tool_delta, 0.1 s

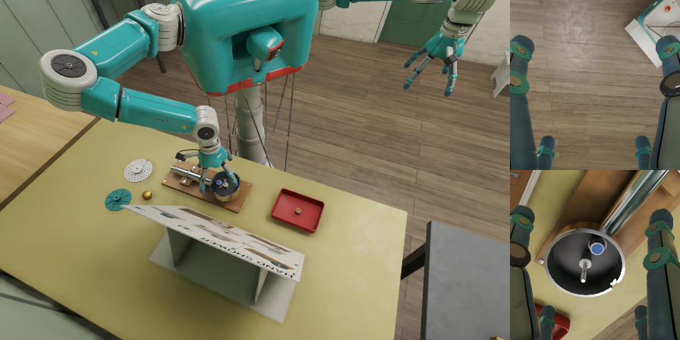R -136 688 491, 0 100 -1, 53 0 85, 126, tips 0 -73 123, 69 0 126, 0 72 123, -72 0 123. L 474 466 655, 0 100 1, -90 0 -44, 126, tips 0 73 123, 73 0 123, 0 -73 123, -73 0 123. Base. Camera 792, -2 81 59, 100 2 0

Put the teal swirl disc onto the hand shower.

R502498489500500500485t500512500i493500497m500489500r512500500 L500500500
